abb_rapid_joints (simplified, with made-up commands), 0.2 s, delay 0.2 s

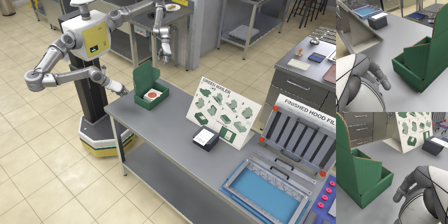R joints 47 76 -52 132 71 -50 56, 543 -198 151, -21 34 -92, 93 36 -8, 29, tips 15 20 122, 17 82 124, 7 47 80, -11 43 71. L joints 81 89 -94 132 80 -29 51, 535 240 162, -22 -34 -91, -92 38 8, 32, tips 14 -17 125, 16 -83 125, 6 -47 81, -11 -43 72. Torso joints 746. Base. Camera 1633 -1081 1245, -45 58 -68, 79 61 -1
T_ROB_R: MoveAbsJ [47.5,76.3,-52.1,132.0,70.8,-50.2,56.2], v10, fine, tool0;
T_ROB_R: g_MoveTo 28.8;
T_ROB_R: Set_thumb [14.6,19.6,122.3];
T_ROB_R: Set_index [16.6,82.4,123.9];
T_ROB_R: Set_middle [7.0,46.8,80.3];
T_ROB_R: Set_ring [-10.7,43.4,71.4];
T_ROB_L: MoveAbsJ [81.0,88.6,-94.3,132.0,79.9,-29.1,51.2], v10, fine, tool0;
T_ROB_L: g_MoveTo 32.4;
T_ROB_L: Set_thumb [13.9,-16.6,124.6];
T_ROB_L: Set_index [16.5,-83.4,124.8];
T_ROB_L: Set_middle [6.4,-47.0,80.6];
T_ROB_L: Set_ring [-11.2,-43.0,71.9];
Set_torso [746.3];
Set_base [0.0,0.0,0.0];

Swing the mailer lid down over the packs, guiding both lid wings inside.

T_ROB_R: MoveAbsJ [39.6,75.0,-47.9,134.5,61.0,-45.8,76.7], v200, fine, tool0;
T_ROB_R: g_MoveTo 28.7;
T_ROB_R: Set_thumb [14.7,20.1,122.4];
T_ROB_R: Set_middle [7.0,46.8,80.9];
T_ROB_R: Set_ring [-10.7,43.6,71.9];
T_ROB_L: MoveAbsJ [69.6,86.2,-88.4,132.4,58.0,-23.5,83.3], v300, fine, tool0;
T_ROB_L: g_MoveTo 28.7;
T_ROB_L: Set_thumb [14.1,-18.7,123.8];
T_ROB_L: Set_index [16.5,-80.4,123.0];
T_ROB_L: Set_middle [6.4,-47.0,79.6];
T_ROB_L: Set_ring [-11.2,-43.0,70.8];
Set_base [0.1,0.0,0.0];
